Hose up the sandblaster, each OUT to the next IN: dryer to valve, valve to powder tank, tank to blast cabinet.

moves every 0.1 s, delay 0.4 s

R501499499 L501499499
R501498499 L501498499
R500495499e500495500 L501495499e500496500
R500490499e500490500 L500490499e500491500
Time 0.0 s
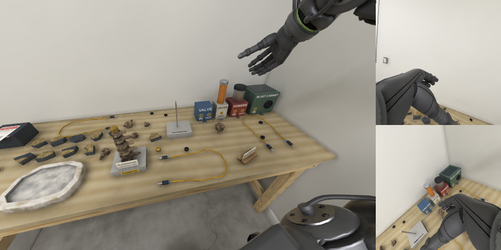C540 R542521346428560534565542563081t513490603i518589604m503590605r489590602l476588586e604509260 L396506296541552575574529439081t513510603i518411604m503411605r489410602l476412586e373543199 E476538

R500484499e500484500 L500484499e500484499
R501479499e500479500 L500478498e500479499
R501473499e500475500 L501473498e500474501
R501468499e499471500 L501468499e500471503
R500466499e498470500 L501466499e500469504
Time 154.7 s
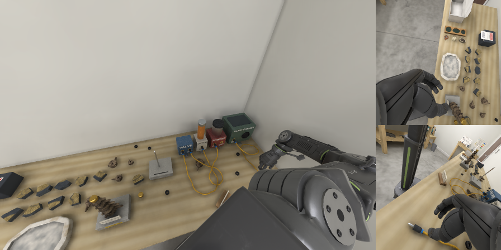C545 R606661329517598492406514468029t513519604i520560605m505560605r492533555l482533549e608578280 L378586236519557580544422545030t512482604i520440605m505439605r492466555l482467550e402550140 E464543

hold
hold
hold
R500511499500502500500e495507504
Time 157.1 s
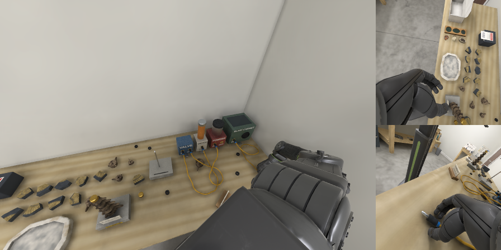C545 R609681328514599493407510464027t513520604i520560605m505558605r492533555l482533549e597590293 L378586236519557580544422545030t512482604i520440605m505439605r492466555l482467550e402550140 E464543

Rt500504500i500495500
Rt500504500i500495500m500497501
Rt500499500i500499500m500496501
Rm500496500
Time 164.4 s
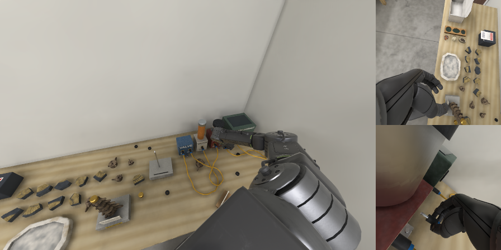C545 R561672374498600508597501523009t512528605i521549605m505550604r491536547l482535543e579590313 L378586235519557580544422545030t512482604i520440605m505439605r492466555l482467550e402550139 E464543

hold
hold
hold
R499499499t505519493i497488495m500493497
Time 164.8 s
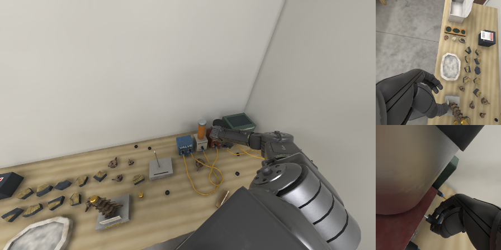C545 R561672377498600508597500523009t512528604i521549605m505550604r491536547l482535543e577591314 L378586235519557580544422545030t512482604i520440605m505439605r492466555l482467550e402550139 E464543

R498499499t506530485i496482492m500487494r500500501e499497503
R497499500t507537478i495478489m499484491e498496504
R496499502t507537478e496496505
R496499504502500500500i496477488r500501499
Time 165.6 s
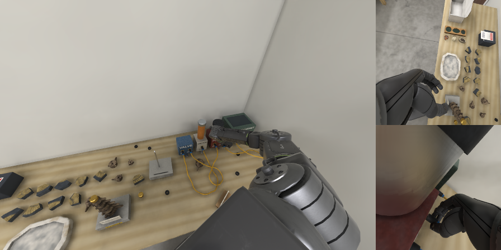C545 R560672378498600508597500522007t514529604i521550605m508549604r491536548l482535543e576590316 L378586236519557580544422545030t512482604i520440605m505439605r492466555l482467550e402550140 E464543

R495499508505500502500
R496499507
R495499508
R495500509
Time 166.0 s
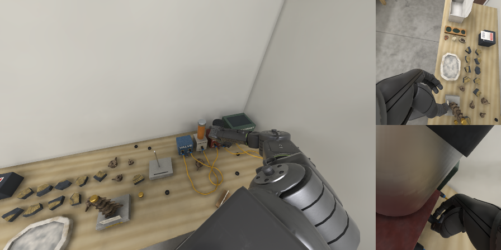C545 R559672379497599512597500523007t512530604i519550605m502548604r491536547l482535543e576590316 L378586236519557580544422545030t512482604i520440605m505439605r492466555l482467550e402550140 E464543

R494500510
R493500511
R492500511
R492500512
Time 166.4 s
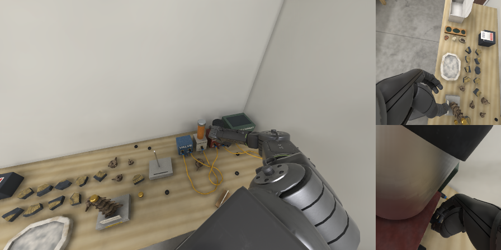C545 R558672381496599514598500522007t511530604i518551606m504549604r491536547l482535543e575591317 L378586236519557580544422545030t512482604i520440605m505439605r492466555l482467550e401550140 E464543

R493500512
R493501511
R492501509
R493500509
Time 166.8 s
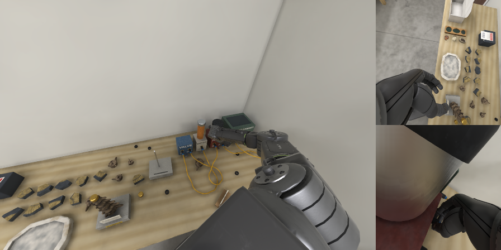C545 R558672382497599514598500522007t511531604i518551606m504550605r491536547l482535543e573591318 L378586236519557580544422545030t512482604i520440605m505439605r492466555l482467550e401550141 E464543

R494500509
R495500509
hold
hold
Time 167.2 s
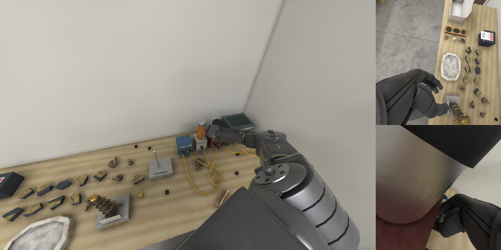C545 R558672383497599514598500522007t510531604i518552606m504551605r491536547l482535543e572592318 L378586236519557580544422545030t512482604i520440605m505439605r492466555l482467550e401550141 E464543

hold
R497500506
R500500503
R502500500
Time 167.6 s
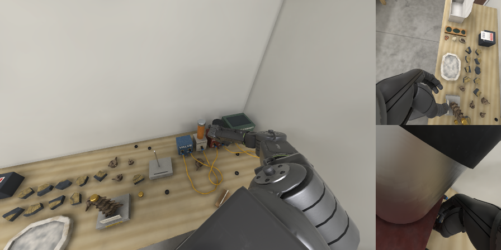C545 R558672383497599514598500522007t510531604i518552606m504551605r491536547l482535543e573592318 L378586236519557580544422545030t512482604i520440605m505439605r492466555l482467550e401550141 E464543

R504500498
R504500497
hold
R503500498
hold
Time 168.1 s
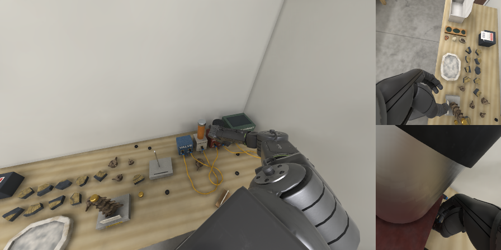C545 R559672382496599515598501522007t511531604i518551606m504550605r491536547l482535543e574591317 L378586236519557580544422545030t512482604i520440605m505439605r492466555l482467550e402550140 E464543

hold
Rt503529485i498482493m499486493
Rt501511496i500494498m500495498
Rt500499500i500501500m500501500
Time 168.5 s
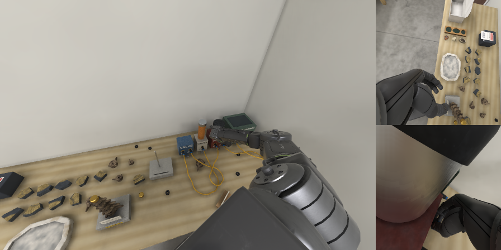C545 R560671380496599515597501523007t512531604i519551606m505550605r491536547l482535543e577590315 L378586236519557580544422545030t512482604i520440605m505439605r492466555l482467550e402550139 E464543

Rt500499500i500502500
Rt500499500i499503500m500502500
Rt500500499i499503500m500503500
Rt499496499i500505500m500506500r500499501l500499501
Rt499491499i501508499m500510500r500500503l500500502
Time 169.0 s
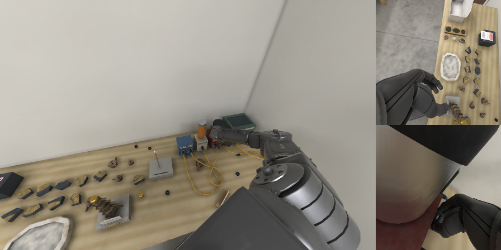C545 R560671380495599515597501523010t512528604i519551606m505550605r491536547l482535543e577590315 L378586235519557580544422545030t512482604i520440605m505439605r492466555l482467550e403550139 E464543

Rt499490499i501506499m500507500r500499504l500499503
Rt500494500r500497504l501498505
R501498498t500499501i501501500r500498505
R503490494501499501500l500500502
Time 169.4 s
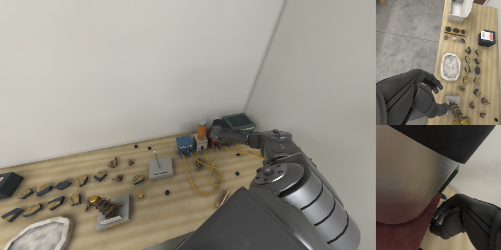C545 R560672380496599515597501523016t513525604i518555606m505553605r491536547l482535543e577590315 L378586235519557580544422545030t512482604i520440605m505439605r492466555l482467550e402550139 E464543

R505483489502499503500r500501503l500500501
R504484488504498510500r500500502l500500501
R501490489506497517500
R500493488507503521500
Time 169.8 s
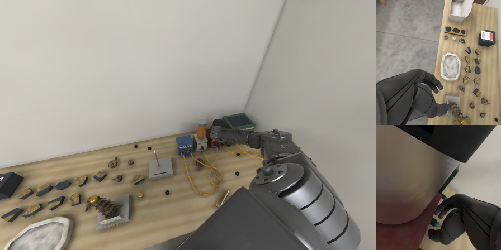C545 R560672380496599515597501523031t512517604i519561605m505560605r492533552l482533548e577590315 L378586235519557580544422545030t512482604i520440605m505439605r492466555l482467550e402550139 E464543

R501492484506509520500l500500501
R506483476503513516500
R512474467500513510500
R515468463498506504500
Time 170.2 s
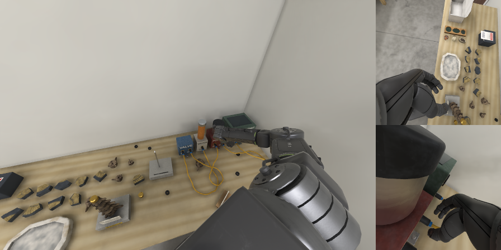C545 R561668377488598519597507525030t512518605i520561605m505560605r492534555l482533549e584584313 L378586235519557580544422545030t512482604i520440605m505439605r492466555l482467550e402550139 E464543

R515466462496499498500
R513469466494493491500
R510473471493490486500
R506479477492490482500
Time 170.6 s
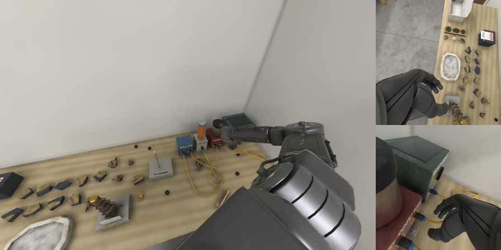C545 R561663371472593526596524515030t512518605i520561605m505560605r492533556l482533550e592574310 L378586236519557580544422545030t512482604i520440605m505439605r492466555l482467550e402550139 E464543

R504485482493491482500
R501490488495494485500
R501494492497496490500
R500497495498497494500
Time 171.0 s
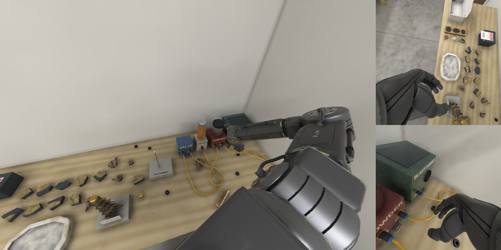C545 R565654361477595521597520517030t512518605i520561605m505560605r492533556l482533550e596561309 L378586236519557580544422545030t512482604i520440605m505439605r492466555l482467550e402550140 E464543

R501498496499498496500
hold
Re499500502
R500499498499500499500e499499503
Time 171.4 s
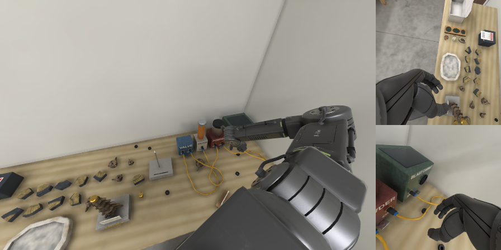C545 R567650356492599513597505524030t512518605i520561605m505560605r492533556l482533550e596561309 L378586236519557580544422545030t512482604i520440605m505439605r492466555l482467550e402550139 E464543

R500499499e498499503
R500499499500500499500e499499503
Re499499503
hold
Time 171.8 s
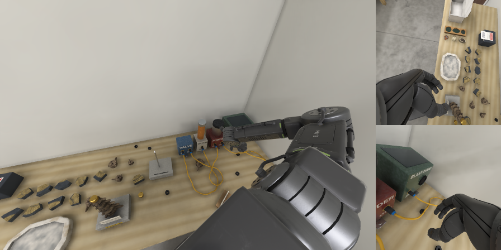C545 R567650355495599512597501526030t512518605i520561605m505560605r492533556l482533550e596561309 L378586236519557580544422545030t512482604i520440605m505439605r492466555l482467550e402550139 E464543

hold
hold
hold
hold
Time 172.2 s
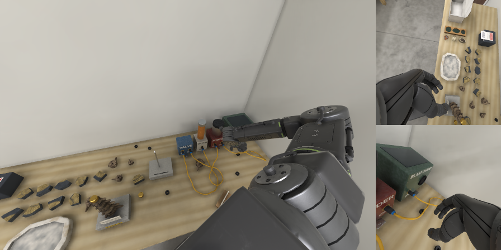C545 R567649355496599512597501526030t512518605i520561605m505560605r492533556l482533550e595561310 L378586236519557580544422545030t512482604i520440605m505439605r492466555l482467550e402550139 E464543

hold
hold
hold
hold
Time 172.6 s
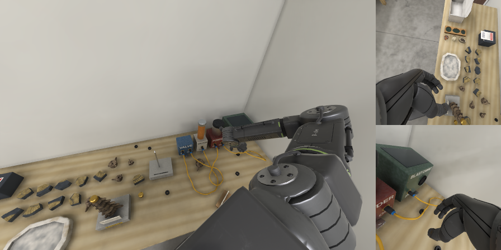C545 R567649355496599512597500526030t512518605i520561605m505560605r492533556l482533550e595561310 L378586236519557580544422545030t512482604i520440605m505439605r492466555l482467550e402550139 E464543

hold
hold
hold
hold
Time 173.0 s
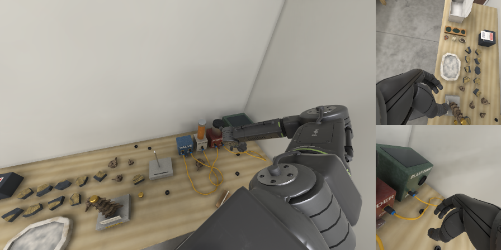C545 R567649355496599512597500526030t512518605i520561605m505560605r492533556l482533550e595561310 L378586236519557580544422545030t512482604i520440605m505439605r492466555l482467550e402550139 E464543

hold
hold
hold
hold
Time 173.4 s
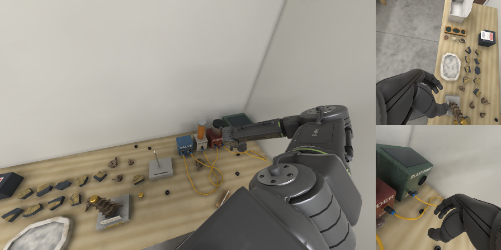C545 R567649355496599512597500526030t512518605i520561605m505560605r492533556l482533550e595561310 L378586236519557580544422545030t512482604i520440605m505439605r492466555l482467550e402550139 E464543

done
